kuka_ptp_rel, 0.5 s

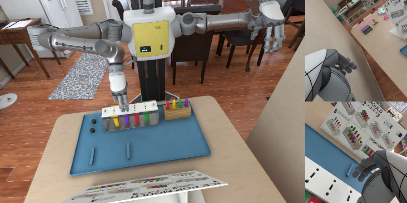R joints 89 70 -75 117 -113 75 -108, 576 -184 883, 1 -2 -100, 100 0 1, 62, tips 12 10 134, 26 88 135, 7 88 135, -11 46 62. L joints 52 85 -7 122 86 -99 47, 539 406 1086, 0 0 -100, -100 0 0, 104, tips 9 10 133, 25 -112 135, 7 -113 135, -11 -113 131. Torso joints 540. Base. Camera 1146 -93 1403, -73 5 -68, 12 99 -6

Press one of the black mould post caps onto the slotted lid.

R: PTP_REL {A1 -5.78, A2 14.64, A3 -0.48, A4 -3.97, A5 5.68, A6 -12.10, A7 -17.21}
R: GRIP(67.0)
R: SET_thumb({thumb_x 0.7, thumb_y 1.2, thumb_z 0.0})
R: SET_ring({ring_x 0.1, ring_y -1.5, ring_z 5.5})
L: PTP_REL {A1 -0.33, A2 0.01, A3 0.09, A4 0.03, A5 -0.10, A6 0.19, A7 -0.06}
SET_torso({t1 1.1})
